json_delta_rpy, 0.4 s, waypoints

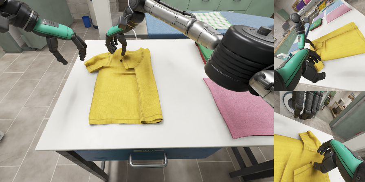R 647 85 953, -1 0 -100, 40 91 0, 36, tips 15 22 124, 21 72 125, 4 72 125, -13 73 122, -28 75 109. L 523 223 1006, 1 -3 -100, -42 91 -3, 43, tips 15 -18 124, 21 -76 125, 4 -76 125, -13 -76 122, -28 -78 109. Base. Head 0 42. Camera 141 0 1282, 65 0 -76, 0 -100 0

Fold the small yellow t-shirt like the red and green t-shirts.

{"right": {"position": {"x": -18.3, "y": 4.5, "z": 38.1}, "rotation": {"roll": -0.1, "pitch": 0.2, "yaw": 4.1}, "grip": 0.45, "thumb": {"thumb_x": 0.0, "thumb_y": -3.1, "thumb_z": 0.0}, "index": {"index_x": 0.0, "index_y": 2.3, "index_z": 0.0}, "middle": {"middle_x": 0.0, "middle_y": 3.2, "middle_z": 0.0}, "ring": {"ring_x": 0.0, "ring_y": 3.3, "ring_z": 0.0}, "little": {"little_x": 0.0, "little_y": 3.8, "little_z": 0.0}}, "left": {"position": {"x": 35.8, "y": 15.5, "z": -3.4}, "rotation": {"roll": 1.9, "pitch": 0.3, "yaw": 2.9}, "thumb": {"thumb_x": 0.1, "thumb_y": 0.2, "thumb_z": 0.0}, "index": {"index_x": 0.0, "index_y": -0.1, "index_z": 0.0}, "middle": {"middle_x": 0.0, "middle_y": -0.1, "middle_z": 0.0}, "ring": {"ring_x": 0.0, "ring_y": -0.1, "ring_z": 0.0}, "little": {"little_x": 0.0, "little_y": -0.2, "little_z": 0.0}}, "base": {"forward": 0.0, "left": 0.1, "turn_left": 0.0}}
